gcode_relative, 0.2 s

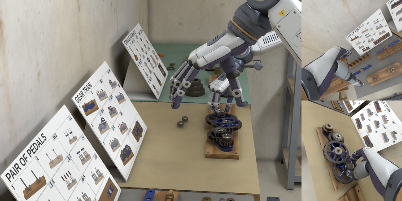R 406 -509 86, 0 0 -100, 76 65 0, 29, tips 16 25 124, 24 69 125, 6 69 125, -10 40 66, -21 39 60. L 440 337 418, 0 0 -100, -100 0 0, 96, tips 15 12 123, 21 -106 124, 4 -106 125, -13 -107 122, -28 -104 102. Base. Camera 422 1222 727, 13 -93 -33, -99 -14 -2

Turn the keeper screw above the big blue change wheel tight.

T1 G91 G1 X-0.5 Y0.3 Z-0.3 A0.2 B0.0 C23.2 S29.2
